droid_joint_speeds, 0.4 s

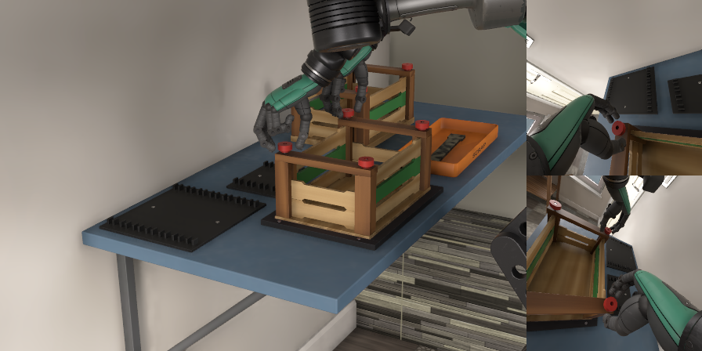R joints 81 47 -99 87 105 -42 -35, 520 -130 160, -2 -1 -100, 43 90 -1, 36, tips 15 21 124, 24 72 125, 6 73 125, -10 40 66, -21 40 59. L joints 83 33 -103 99 43 -83 108, 518 122 159, 1 0 -100, -84 -54 0, 36, tips 15 -21 125, 23 -72 126, 7 -72 125, -10 -40 66, -21 -39 60. Torso joints 353. Base. Camera -284 1435 667, 51 -79 -35, -84 -54 -3

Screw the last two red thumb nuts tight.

[-0.22, -0.70, 0.51, -1.20, 0.45, -1.50, -2.23, 0.62, 0.000, 0.000, 0.000, 0.000, 0.000, 0.000, 0.000, 0.000, 0.000, 0.000, 0.000, 0.000, 0.000, 0.000, 0.000, -0.26, -0.61, 0.44, -0.94, 0.44, -0.97, 1.19, 0.63, 0.000, 0.000, 0.000, 0.000, 0.000, 0.000, 0.000, 0.000, 0.000, 0.000, 0.000, 0.000, 0.000, 0.000, 0.000, -0.001, 0.000, 0.000, 0.000]
